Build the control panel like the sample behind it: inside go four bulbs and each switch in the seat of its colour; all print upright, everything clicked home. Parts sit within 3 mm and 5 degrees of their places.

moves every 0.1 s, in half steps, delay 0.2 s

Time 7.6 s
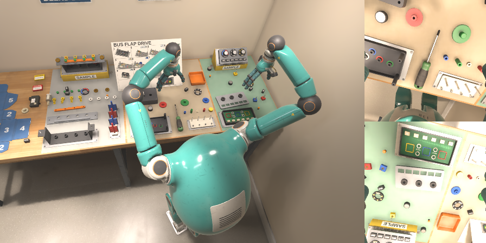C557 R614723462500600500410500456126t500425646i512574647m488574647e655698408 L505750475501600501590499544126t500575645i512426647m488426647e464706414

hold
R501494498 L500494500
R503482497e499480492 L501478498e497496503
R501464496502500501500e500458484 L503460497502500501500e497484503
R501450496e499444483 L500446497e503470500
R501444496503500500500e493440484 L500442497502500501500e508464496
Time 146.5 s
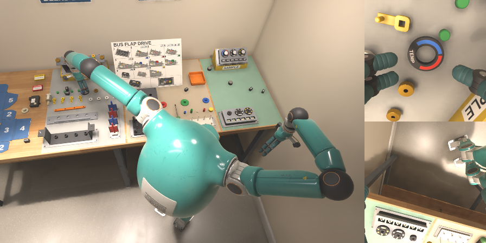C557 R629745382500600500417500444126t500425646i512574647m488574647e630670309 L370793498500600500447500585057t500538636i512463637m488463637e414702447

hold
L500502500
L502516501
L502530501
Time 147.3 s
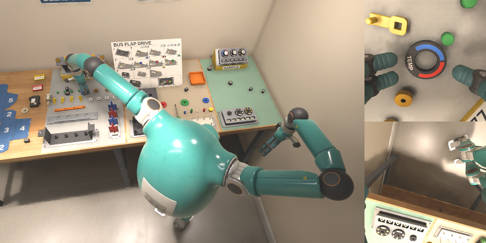C557 R629745382500600500417500444126t500425646i512574647m488574647e630670309 L371800498500600500447500585057t500538636i512463637m488463637e417704452

L500516500e500510503
hold
Lt500496496i500505494m500505494
Lt500495495
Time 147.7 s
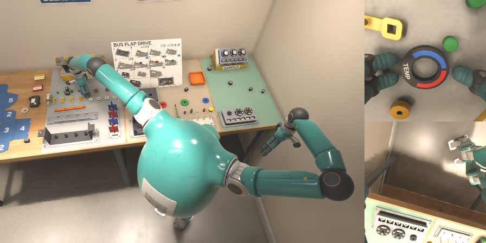C557 R629745382500600500417500444126t500425646i512574647m488574647e630670309 L371804498500600500447500585057t500537635i512464637m488464637e418707455

Li500504495m500504495
Lt500498498i500504498m500504498
Lt500502502i500504499m500504499
Lt500502504i500499500m500501500
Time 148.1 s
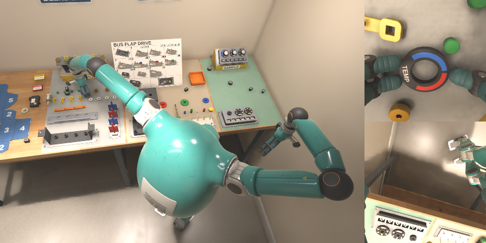C557 R629745382500600500417500444126t500425646i512574647m488574647e631671309 L371805498500600500447500585048t500533630i512468631m488469631e418708455

Lt500498503i500500499m500501500
hold
Lt500496498i500503499m500503499
Lt500496497
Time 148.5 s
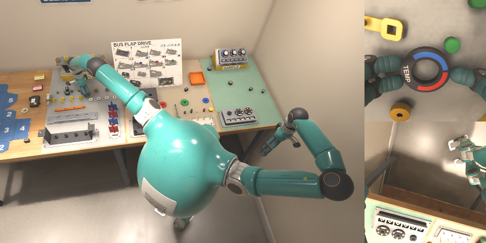C557 R629745382500600500417500444126t500425646i512574647m488574647e631671309 L371804498500600500447500585048t500534633i512469630m488470631e418708455

hold
hold
L500490500m500503500
L500478500
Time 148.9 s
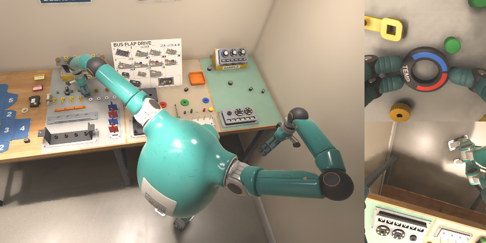C557 R629745382500600500417500444126t500425646i512574647m488574647e631671309 L371805498500600500447500585046t500533631i512470630m488470630e418708455

L503464500i500503500
L508452499500502500500
L530440499500504500500e480452446
L557436498500506500500
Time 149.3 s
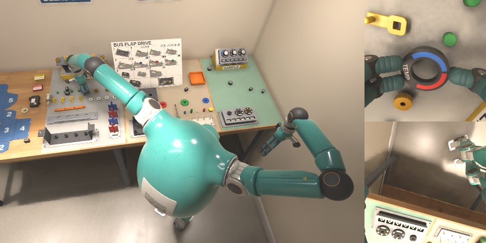C557 R629745382500600500417500444126t500425646i512574647m488574647e631671309 L371799498500600500447500585045t500532630i512471630m488471631e417705452

L579440496500508500500
L598450496500508500500
L605462497498506499500
L610470496498506499500
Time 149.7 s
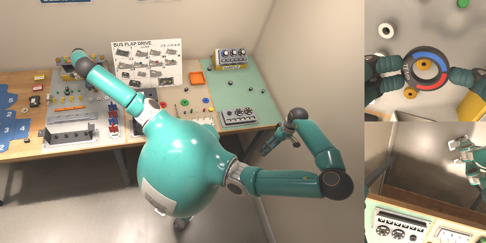C557 R629745382500600500417500444126t500425646i512574647m488574647e630670309 L385786497500600500451500587045t500532630i512471631m488471631e413694439

L610478494498506499500
L611482492501506498500
L611486492500506497500
L613488491498508499500e503494497
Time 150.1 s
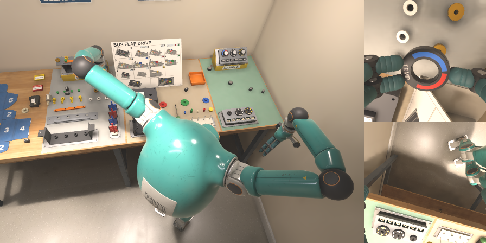C557 R629745382500600500417500444126t500425646i512574647m488574647e630670309 L408780496499600500455500589045t500532630i512471631m488471631e414686432

L613490491498508499500e502500504
L611492489501506498500e504502511
L610496488498506499500e504506519
L613496488498506499500e504512529
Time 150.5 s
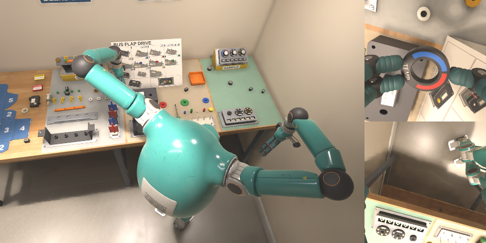C557 R629745382500600500417500444126t500425646i512574647m488574647e630670309 L433777495500600500460500592045t500532630i512471631m488471631e415684431

L613498488498506499500e506518536
L611498487500506500500e508524543
L612502485500506500500e512532554
L612500485501506498500
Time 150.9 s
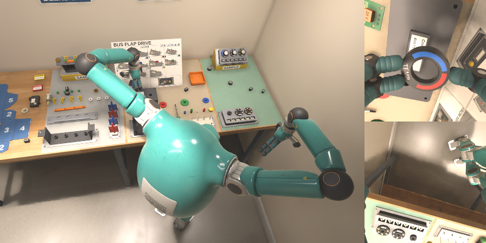C557 R629745382500600500417500444126t500425646i512574647m488574647e630670309 L457776492500600500464500593045t500532630i512471631m488471631e416686437

L612502485500506497500
L611504484498506499500
L612506482500506500500
L611506481500506500500
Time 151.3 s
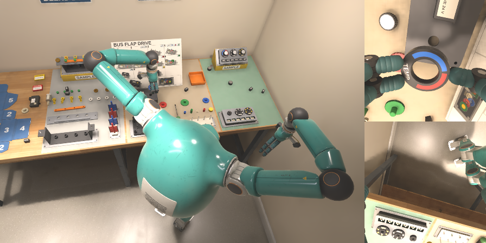C557 R629745382500600500417500444126t500425646i512574647m488574647e630671309 L481776488500600500468500595045t500532630i512471631m488471631e419694450

L609506480500508497500
L610508478500508497500e579558574
L610510478500506500500e592554570
L610510475500506500500e599550563
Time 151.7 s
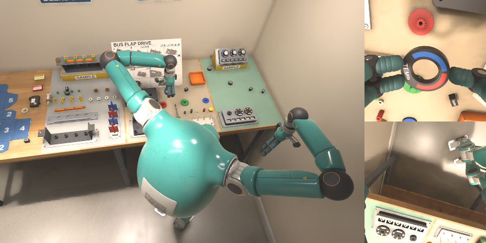C557 R629745382500600500417500444126t500425646i512574647m488574647e630671309 L505778484501600500474500596045t500532630i512471631m488471631e430708468

L609510474500506500500
L607512473500506500500
L610512472501506498500e612524532
L608514471501508498500e613518522
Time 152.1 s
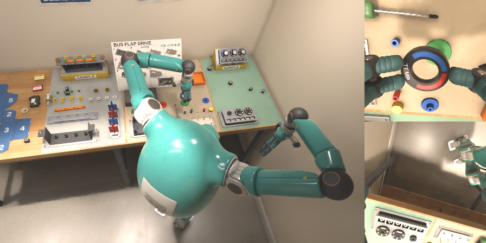C557 R629745382500600500417500444126t500425646i512574647m488574647e630670309 L529780479500600500478500598045t500532630i512471631m488471631e452720481

L607514473501508498500e612520513
L607516470500506500500
L607514470500506500500
L608514471500506497500
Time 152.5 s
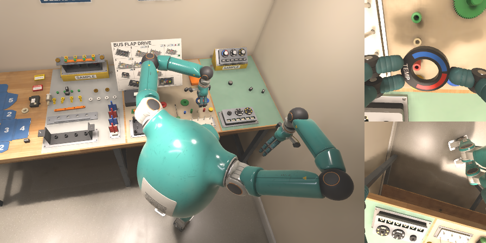C557 R629745382500600500417500444126t500425646i512574647m488574647e630670309 L553783473501600500483500599045t500532630i512471631m488471631e476725487

L607516473500506497500
L607516473501506498500
L602514476501506498500
L591512480501508498500
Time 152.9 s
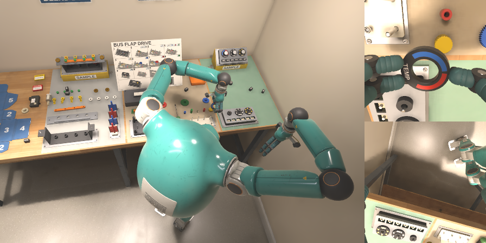C557 R629745382500600500417500444126t500425646i512574647m488574647e630670309 L577786466501600499487501599045t500532630i512471631m488471631e500729484

L573510485501508498500
L553506490500506497500
L528504495
hold
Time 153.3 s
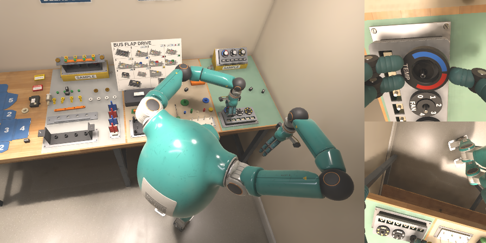C557 R629745382500600500417500444126t500425646i512574647m488574647e630670309 L595789462501600500493500600045t500532630i512471631m488471631e520730477

hold
L499500502
L500502500
L499510502502498501500
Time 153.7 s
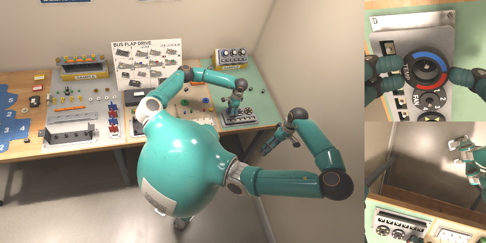C557 R629745382500600500417500444126t500425646i512574647m488574647e630670309 L597789462502600500493501600045t500532630i512471631m488471631e522731475

L500518503t500497498i500503498m500502500
L502518501
L500514500
L500510500
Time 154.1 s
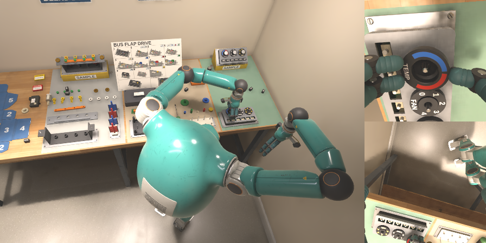C557 R629745382500600500417500444126t500425646i512574647m488574647e630671309 L597792462501600500492500600044t500532630i512471630m488471631e523732475

L500510500
hold
hold
hold
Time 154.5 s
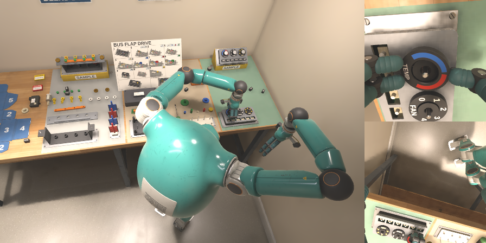C557 R629745382500600500417500444126t500425646i512574647m488574647e630671309 L597794462501600500492500600044t500532629i512471630m488471631e523733475

L500504500
L500506500t500498500i500503499
Lt500499500i500501500m500501500
Lt500501500i500499500m500499500
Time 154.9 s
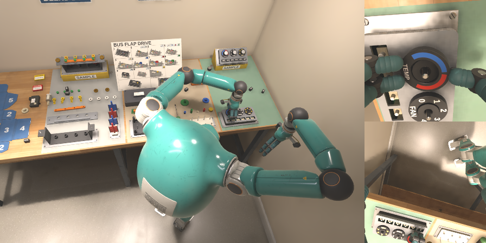C557 R629745382500600500417500444126t500425646i512574647m488574647e630671309 L597794462501600500493500600044t500532629i512471630m488471631e523733475

Lt500502500i500497501m500497500
Lt500503502i500496503m500496501
Lt500504503i500496504m500495502
Li500498502m500496503
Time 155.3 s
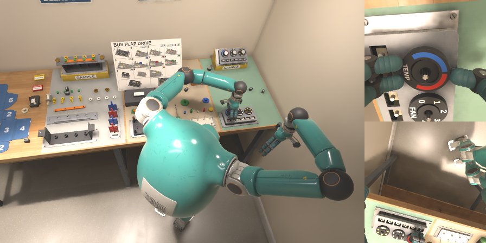C557 R629745382500600500417500444126t500425646i512574647m488574647e630670309 L597795462501600500492500600048t500534630i512469630m488470631e523733475

Lt500501501i500499501
Lt500499500m500499501
Lt500499500
hold
hold
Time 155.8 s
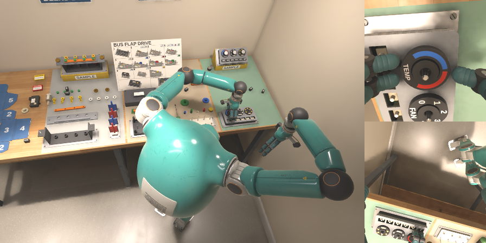C557 R629745382500600500417500444126t500425646i512574647m488574647e630671309 L597795462501600500492500600054t500536632i512466634m488465634e523733475

L500488500
L497476500500504500500t500496497i500504497m500505497
L493468505500516500500t500488497i500512497m500512497
L485468511500532500500m500512498
L467472527499544502500t500492499i500511499m500509499
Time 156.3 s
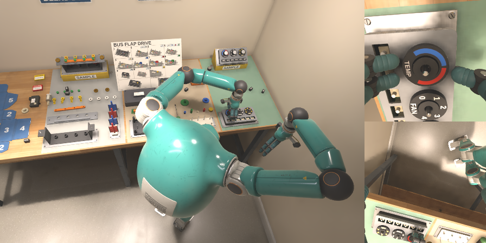C557 R629745382500600500417500444126t500425646i512574647m488574647e630671309 L597792462501600500494500600052t500535632i512467633m488466633e523732475

L449480541499554502500t500493500i500505500m500506499
L436490551497562500500t500498500i500500499m500501499
L428498554497568500500t500497499i500500499m500501499
L425504557499574502500t500498500i500502500m500503500
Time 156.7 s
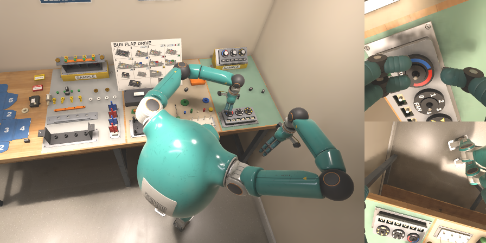C557 R629745382500600500417500444126t500425646i512574647m488574647e630671309 L590786468501600500524500597028t500523630i512479631m488478631e516728479

L425506557500580500500t500501500i500502500m500502500
L427508559500582500500t500499499i500504499m500503499
L427510559499584502500t500500499i500501500m500501500
L427512556499586502500t500497499i500501500m500502500
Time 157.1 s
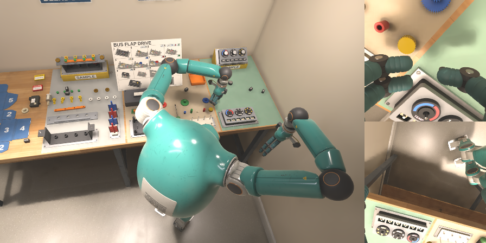C557 R629745382500600500417500444126t500425646i512574647m488574647e631671309 L574786480500600499571500570024t500521629i512480630m488480630e499728485

L428514557499586502500t500500501m500500501
L427514559500584500500t500498500i500502500m500502500
L425512557500582500500t500500501i500500501m500499500
L427512556502578501500
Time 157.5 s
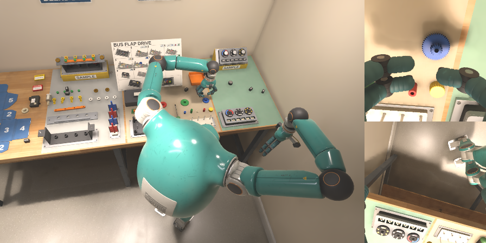C557 R629745382500600500417500444126t500425646i512574647m488574647e631671309 L558789492499600499599501514021t500520629i512481630m488482630e484727487

L429510556502574501500m500499500
L436508551500566500500
L444506544500560500500
L456504533500552500500
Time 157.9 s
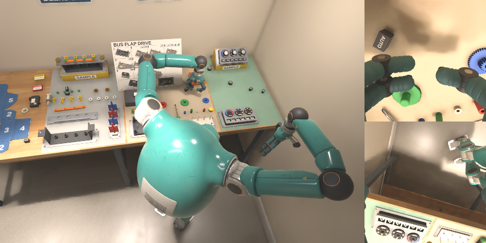C557 R629745382500600500417500444126t500425646i512574647m488574647e630671309 L542792505498600501591502458021t500520630i512482631m488481630e471726486

L468502525500542500500
L483500514500524500500
hold
L500500500
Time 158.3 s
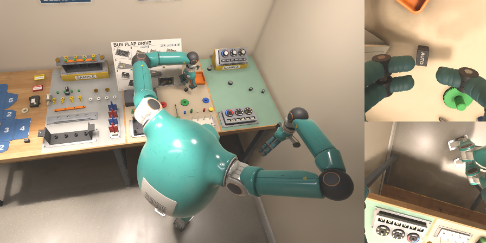C557 R629745382500600500417500444126t500425646i512574647m488574647e630671309 L532792513499600501568502427021t500520630i512482631m488481630e464725485

hold
L500502500
L501514498500502500500
L500528497500504500500
L500536497
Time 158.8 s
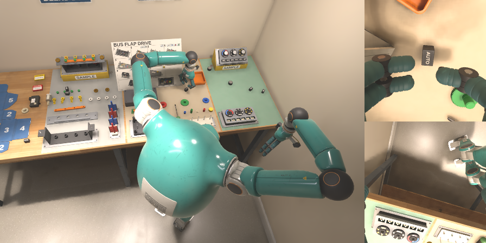C557 R629745382500600500417500444126t500425646i512574647m488574647e630671309 L531792513499600502565502424021t500520630i512482631m488481630e463725485

L500538500
L500532500
L500524500
L500514500
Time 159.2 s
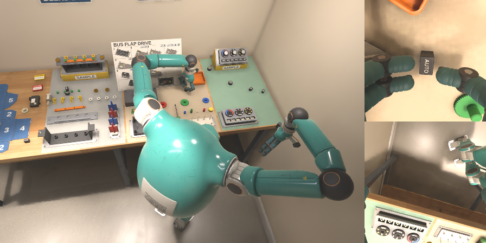C557 R629745382500600500417500444126t500425646i512574647m488574647e630671309 L531800513499600501564502423021t500520630i512482631m488481630e464728485

L500506500500502500500
hold
Lt500496500i500504500m500504500
Lt500495500i500505500m500505500
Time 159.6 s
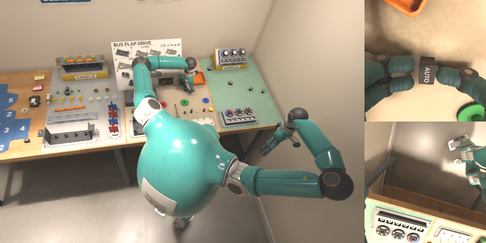C557 R629745382500600500417500444126t500425646i512574647m488574647e630671309 L531803513499600502564502423021t500520630i512482631m488481630e464730485

Lt500495500i500505500m500505500
Lt500496500i500505500m500505500
Lt500501499i500501499m500501499
Lt500499498i500502498m500502499
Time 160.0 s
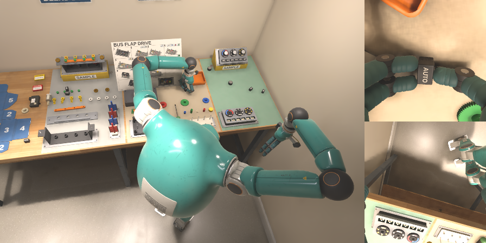C557 R629745382500600500417500444126t500425646i512574647m488574647e630671309 L531803513499600501563502423014t500516630i512486631m488485631e464730485

Lt500497497i500503498m500503498
Lt500495497i500503498
Li500504498m500504498
hold
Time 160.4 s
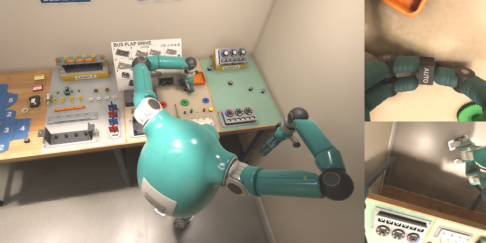C557 R629745382500600500417500444126t500425646i512574647m488574647e630671309 L531803513499600501563502423013t500516629i512486630m488486630e464730485

hold
L500486500
L501472498500498500500
L507458495500488500500
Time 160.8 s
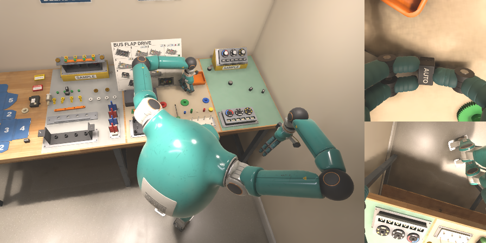C557 R629745382500600500417500444126t500425646i512574647m488574647e630671309 L531803513499600501563502423012t500516629i512487630m488486630e464730485

L512452489500476500500
L530450473501462498500
L550458456501452498500e529480506
L565464445501444498500
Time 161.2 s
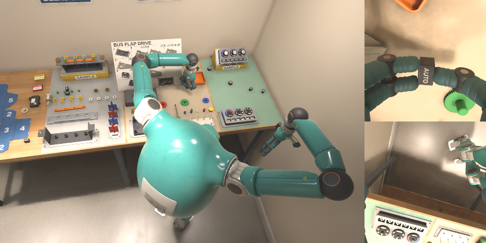C557 R629745382500600500417500444126t500425646i512574647m488574647e630671309 L533793511499600502573502431012t500516629i512487630m488486630e464726485

L569470440500438500500
L573474439501430498500
L573478439501426498500
L573480436503422497500
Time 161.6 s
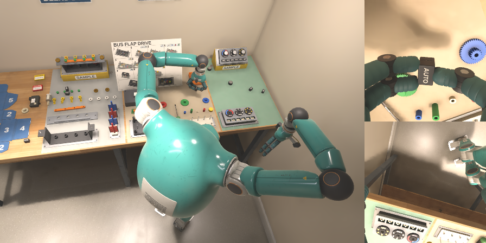C557 R629745382500600500417500444126t500425646i512574647m488574647e630670309 L547786499500600502595501468012t500516629i512487630m488486630e472724487

L573482436504420498500
L574486437504416498500
L573488439503416500500
L574490437503416500500
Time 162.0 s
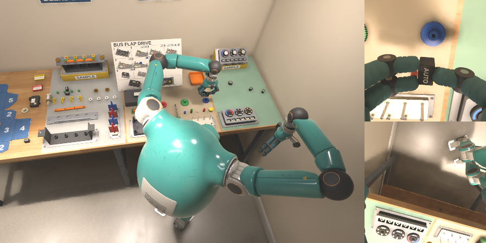C557 R629745382500600500417500444126t500425646i512574647m488574647e630670309 L564782485500600504597499526012t500516629i512487630m488486630e487724487

L574494434503416500500
L574500434504418501500
L574502437504422501500
L573510439503426500500
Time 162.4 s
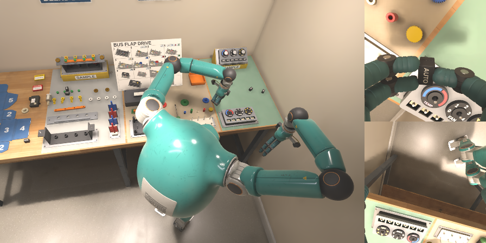C557 R629745382500600500417500444126t500425646i512574647m488574647e630670309 L580780471497600505563498577012t500516629i512487630m488486630e506724483

L570518439503430500500
L561528447504436501500
L552534457503442500500
L536536470503450500500
